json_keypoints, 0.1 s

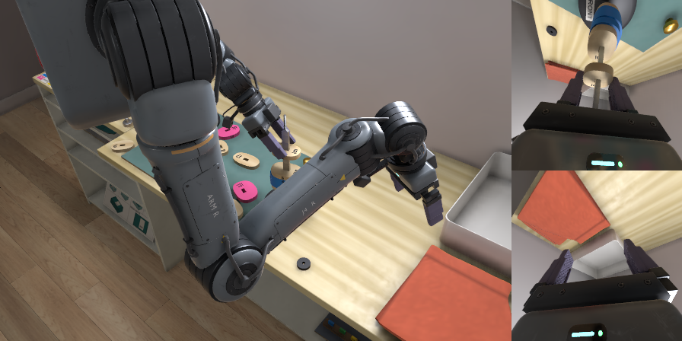R 469 -215 287, 34 0 -94, 0 100 0, 94. L 342 135 219, 42 -45 -79, 73 68 0, 48. Base. Camera -22 -716 948, 24 72 -65, 93 -37 -7
{"right": {"points": [427.9, -214.5, 399.6, 468.7, -271.8, 286.9, 469.1, -157.8, 286.7]}, "left": {"points": [292.0, 188.6, 313.7, 366.5, 158.3, 218.5, 317.2, 112.1, 218.6]}, "base": [0.0, 0.0, 0.000]}

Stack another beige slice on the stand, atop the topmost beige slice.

{"right": {"points": [428.0, -214.6, 399.8, 468.8, -271.9, 287.1, 469.1, -157.9, 286.9]}, "left": {"points": [291.1, 188.9, 275.5, 362.3, 155.5, 180.3, 320.0, 115.7, 180.3]}, "base": [0.1, 0.1, 0.000]}
